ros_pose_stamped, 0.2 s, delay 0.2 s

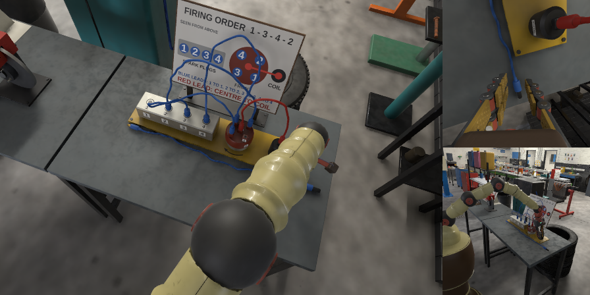R 799 -222 122, 18 -15 -97, 97 -12 20, 32. Base. Camera 323 -82 993, 46 13 -88, 39 -92 7
pose: {position: {x: 0.7995, y: -0.2224, z: 0.1219}, orientation: {x: 0.747, y: 0.655, z: 0.020, w: 0.115}}
gripper: {position: 0.0322}
base: {forward: 0.0000, left: 0.0000, turn_left: 0.000}

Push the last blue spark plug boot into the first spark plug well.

pose: {position: {x: 0.8137, y: -0.2565, z: 0.0798}, orientation: {x: 0.690, y: 0.709, z: -0.090, w: 0.118}}
base: {forward: 0.0002, left: 0.0000, turn_left: 0.000}
